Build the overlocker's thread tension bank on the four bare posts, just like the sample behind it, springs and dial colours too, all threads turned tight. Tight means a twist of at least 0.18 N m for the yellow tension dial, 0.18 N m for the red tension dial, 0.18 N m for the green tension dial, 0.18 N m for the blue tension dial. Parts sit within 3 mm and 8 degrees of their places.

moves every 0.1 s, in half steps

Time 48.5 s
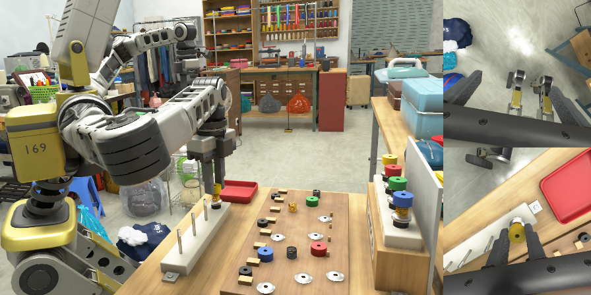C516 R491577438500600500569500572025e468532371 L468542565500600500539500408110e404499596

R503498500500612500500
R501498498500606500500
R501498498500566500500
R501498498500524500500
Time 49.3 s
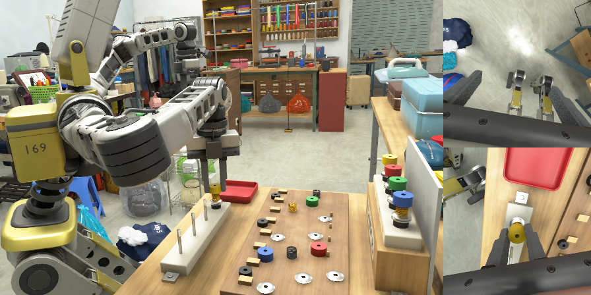C516 R492577438500600500599500512025e468533370 L468542565500600500539500408110e404499596

R500500500500388500500
R500500500501388498500
R500500500500388500500
R500500500500388500500
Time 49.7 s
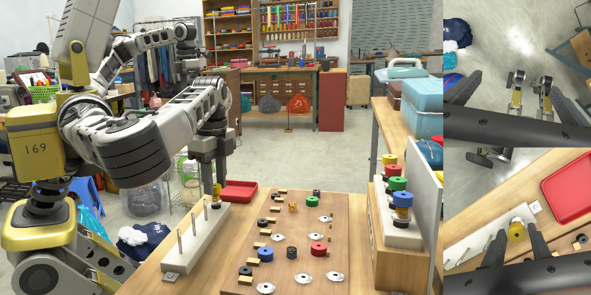C516 R492577438500600500550500587035e468533371 L468542565500600500539500408110e404499596

R500500500500388500500
R500500500500388500500
R500500500500388500500
R500500500500388500500e496494499
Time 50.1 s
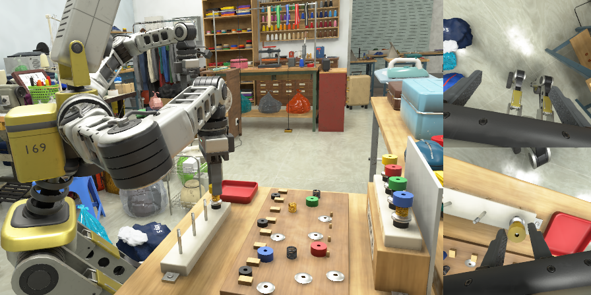C516 R492577438500600500469500595035e469533371 L468542565500600500539500408110e404499596

R500500500500388500500
R500500500501388498500
R500500500500388500500
R500500500500388500500
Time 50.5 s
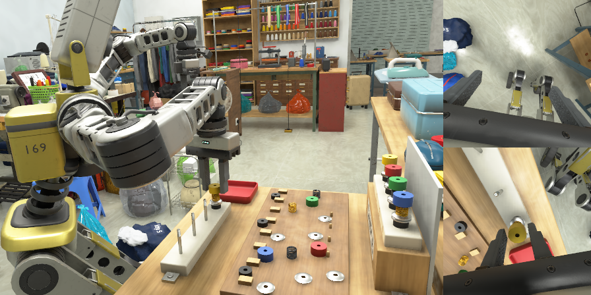C516 R492577438500600500413500550035e468533371 L468542565500600500539500408110e404499596

R500500500500388500500
R500500500500390500500
R500500500500388500500
R500500500500388500500
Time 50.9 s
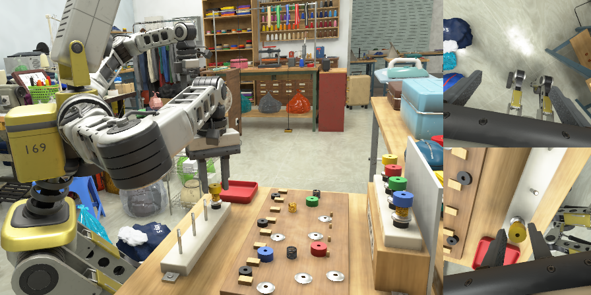C516 R492577438500600500409500459035e469533371 L468542565500600500539500408110e404499596

R500500500500388500500
R500500500500388500500e497496500
R500500500500388500500
R500500500500388500500
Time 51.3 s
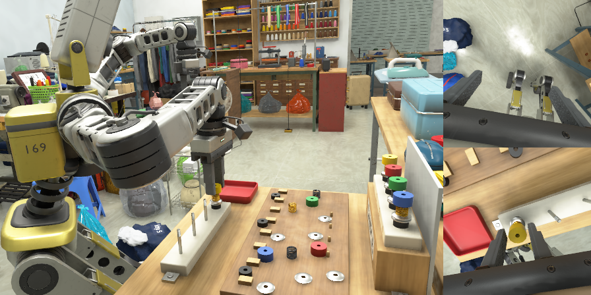C516 R492577438500600500469500405035e468533370 L468542565500600500539500408110e404499596

R500500500500388500500
R500500500500390500500
R500500500500390500500
R500500500500404500465
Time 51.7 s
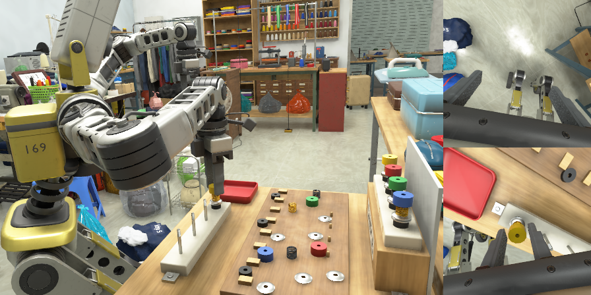C516 R492577438500600500550500413035e468534370 L468542565500600500539500408110e404499596

R500500500500480500500
R500500500500564500500
R500500500500604500500e497494500
R500500500500612500500
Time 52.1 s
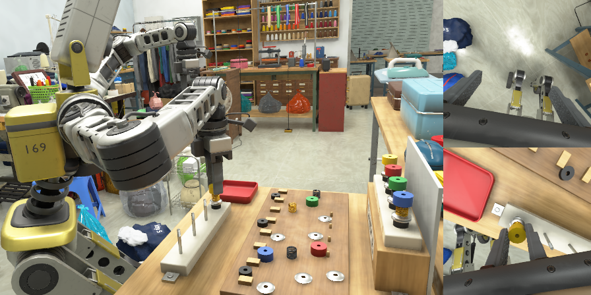C516 R492577438500600500527500404026e468533370 L468542565500600500539500408110e404499596

R500500500500612500500
R500500500499612502500
R500500500500612500500
R500500500500612500500
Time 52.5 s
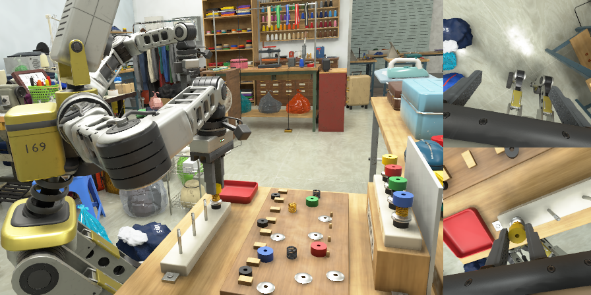C516 R492577438500600500446500416026e468533370 L468542565500600500539500408110e404499596

R500500500500612500500
R500500500500612500500
R500500500500612500500
R502500501500612500500
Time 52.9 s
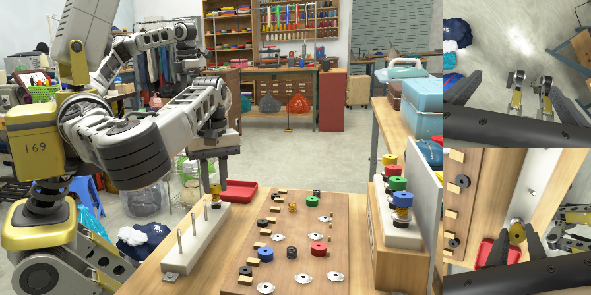C516 R492577438500600500404500473026e468534370 L468542565500600500539500408110e404499596

R502500501500612500500e500492500 Le498500499
R502500501500612500500
R502500501500612500500
R502500501500612500500
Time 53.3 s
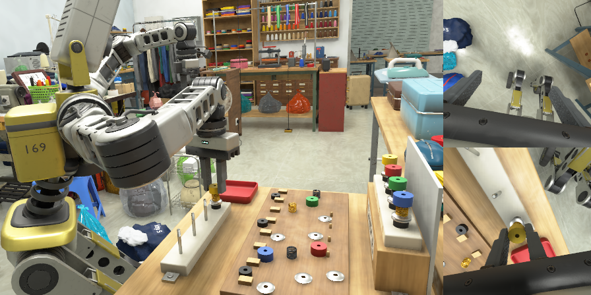C516 R491577438500600500422500562026e468533370 L468542565500600500539500408110e404499596

R502500501500612500500
R502500501500612500500
R502500501500612500500
R503500500500612500500
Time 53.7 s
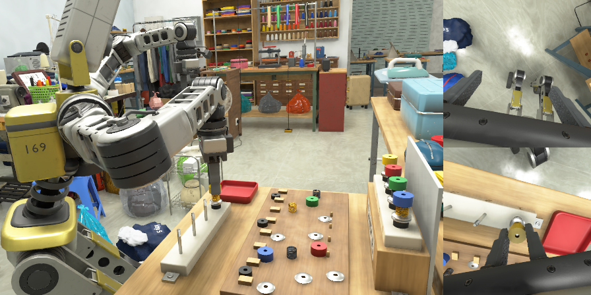C516 R491577438500600500493500600026e468533371 L468542565500600500539500408110e404499596

R503500500500612500500
R503500500500612500500
R503500500500612500500
R503500500500612500500e496494499
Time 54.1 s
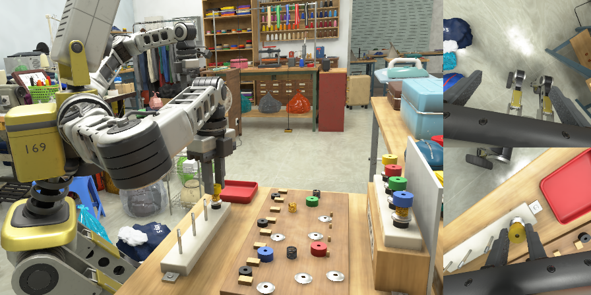C516 R491577438500600500569500572026e469534371 L468542565500600500539500408110e404499596

R503498500500612500500
R501498498500598500510
R501498498500520500508
R500500500500436500500
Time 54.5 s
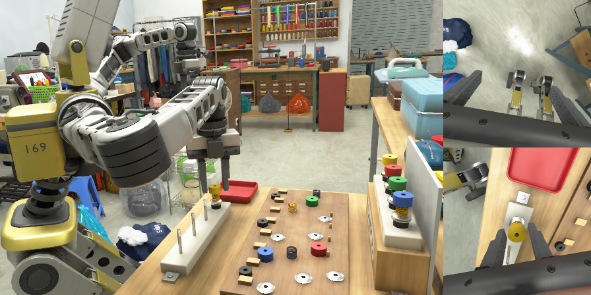C516 R492577438500600500598500519036e468533370 L468542565500600500539500408110e404498596

R500502500500396500500
R500500500500388500500
R500500500500388500500
R500500500500388500500
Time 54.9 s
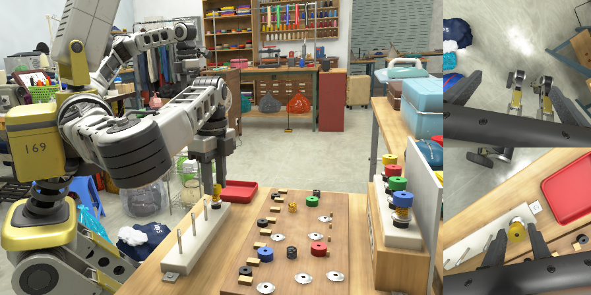C516 R492577438500600500558500581034e469533371 L468542565500600500539500408110e404498596

R500500500500388500500
R500500500500388500500
R500500500500388500500e496496499
R500500500500388500500
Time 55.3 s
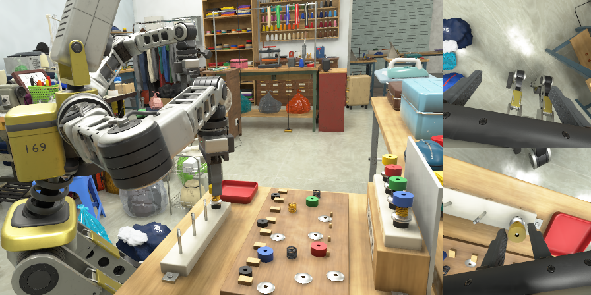C516 R492577438500600500479500598034e469533371 L468542565500600500539500408110e404499596

R500500500501388498500
R500500500500388500500
R500500500500390500500
R500500500500390500500
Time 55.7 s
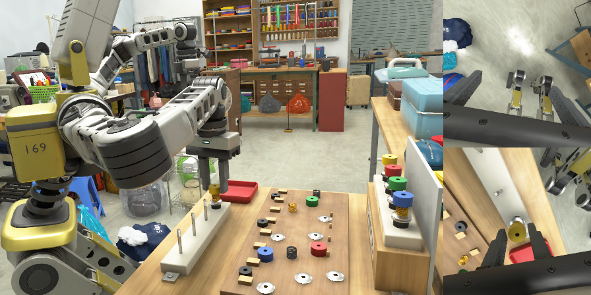C516 R492577438500600500409500541034e469533371 L468542565500600500539500408110e404499596

R500500500500388500500
R500500500500388500500
R500500500500388500500e497496500
R500500500500388500500
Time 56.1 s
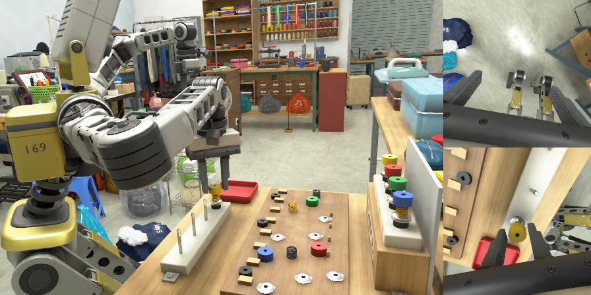C516 R492577438500600500409500459034e468533370 L468542565500600500539500408110e404499596

R500500500500388500500
R500500500500388500500
R500500500500388500500
R500500500500388500500
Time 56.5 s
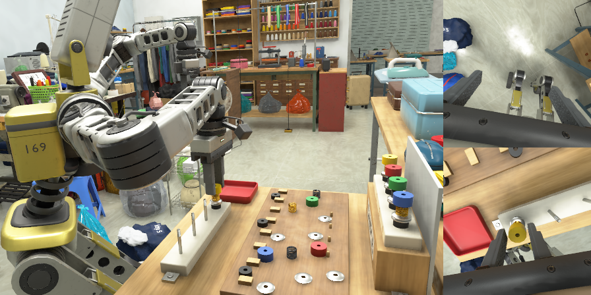C516 R492577438500600500459500409034e468534370 L468542565500600500539500408110e404498596

R500500500500388500500
R500500500500388500500
R500500500500388500500
R501500498500396500500e500494500 Le498500499
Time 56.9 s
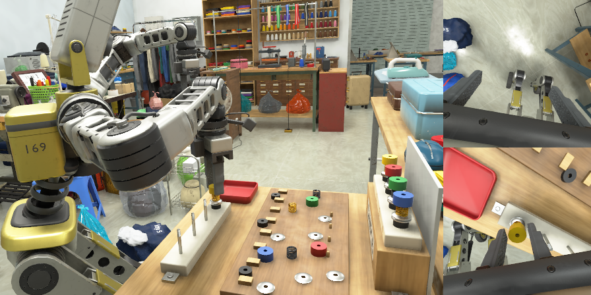C516 R492577438500600500550500414034e469534370 L468542565500600500539500408110e404499596

R501500498498436499500
R500498500498476499500
R499500502500496500500
hold
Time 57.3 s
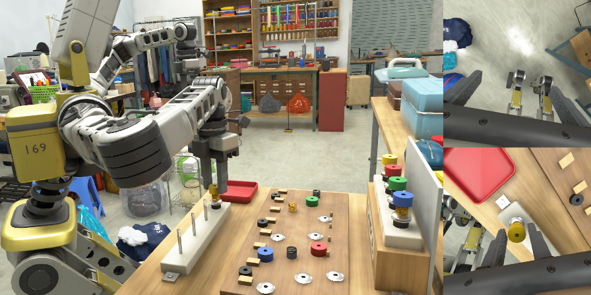C516 R492577438500600500573500432034e468533371 L468542565500600500539500408110e403498595

R500500500500508500465
R500500500500548500500
R500500500500588500500
R500500500500608500500
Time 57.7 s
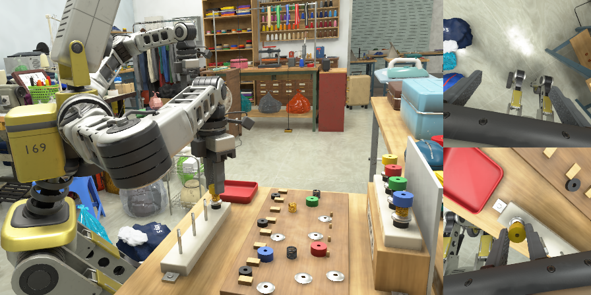C516 R492577438500600500546500411026e469533371 L468542565500600500539500408110e404498595

R500500500500612500500
R500500500500612500500
R500500500500612500500
R500500500500612500500
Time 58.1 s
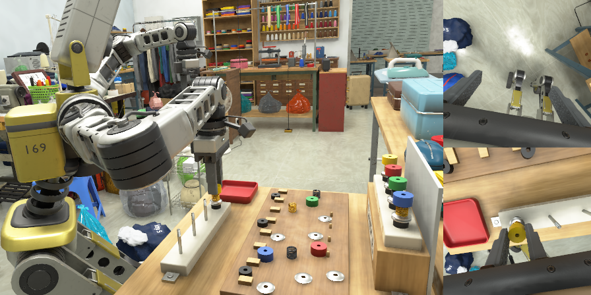C516 R492577438500600500465500406026e469534371 L468542565500600500539500408110e404498595

R500500500500612500500
R500500500500612500500e497496500
R500500500500612500500
R500500500500612500500
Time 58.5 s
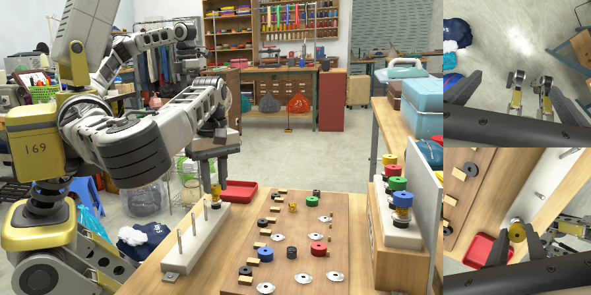C516 R492577438500600500407500463026e468533370 L468542565500600500539500408110e404498595

R502500501500612500500
R502500501500612500500
R502500501500612500500
R502500501500612500500
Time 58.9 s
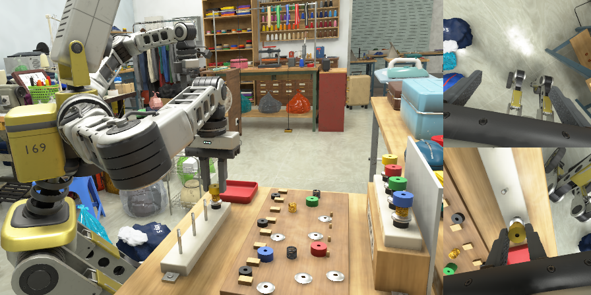C516 R491577438500600500410500544026e468534371 L468542565500600500539500408110e404498595

R502500501500612500500e497494500
R502500501500612500500
R502500501500612500500
R502500501500612500500
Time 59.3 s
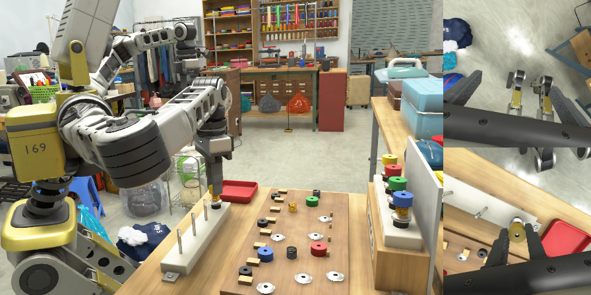C516 R491577438500600500463500593026e468533370 L468542565500600500539500408110e404498595

R503500500500612500500
R503500500500612500500
R503500500500612500500
R503500500500612500500
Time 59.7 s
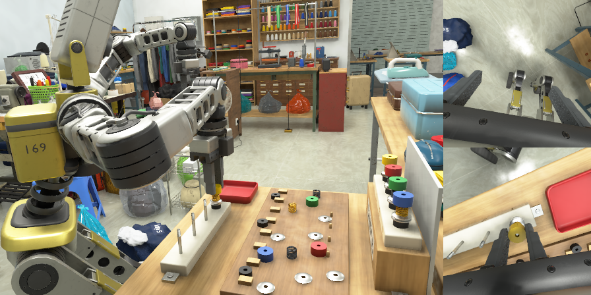C516 R491577438500600500553500585026e468533370 L468542565500600500539500408110e403498596

R503500500500612500500
R503500500500612500500e499494502
R501500498500598500510
R501498498500520500508
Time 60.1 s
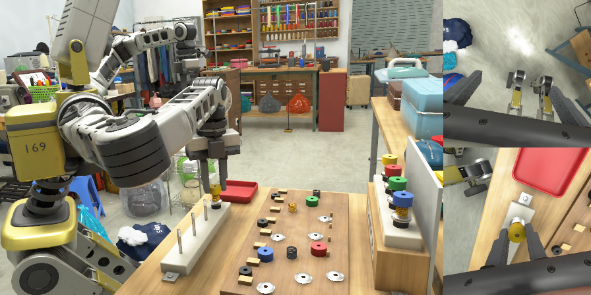C516 R491577438500600500598500521026e468533370 L468542565500600500539500408110e403498596

R501498498498436499500
R501498498498396499500
R501498498500386500500
R501500498500386500500
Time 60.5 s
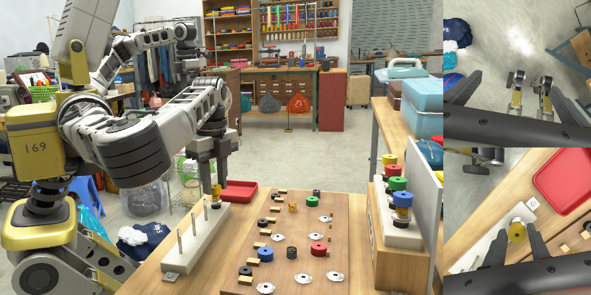C516 R492577438500600500567500574034e468533370 L468542565500600500539500408110e404498596

R500500500500388500500
R500500500498388499500
R500500500498388499500
R500500500500388500500e498494499 Le498500499
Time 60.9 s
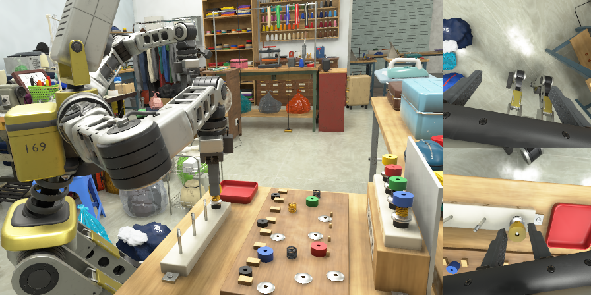C516 R492577438500600500490500599034e469534371 L468542565500600500539500408110e403498596

R500500500500388500500
R500500500500388500500
R500502500500388500500
R500500500500388500500
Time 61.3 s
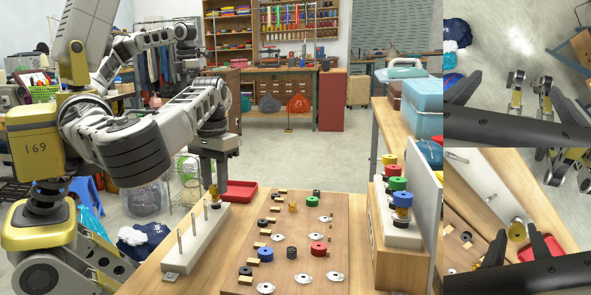C516 R492577438500600500419500559034e468533370 L468542565500600500539500408110e403498595

R500498500500388500500
R500500500500388500500
R500500500500388500500
R500500500500388500500
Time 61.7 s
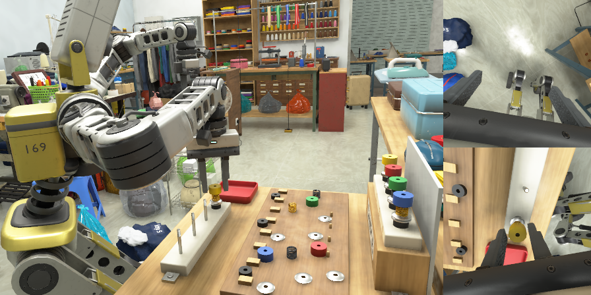C516 R492577438500600500401500489034e468534370 L468542565500600500539500408110e403498595

R500500500500388500500
R500500500500388500500
R500500500500388500500e500494500 Le498500499
R500500500500390500500 Le503508503
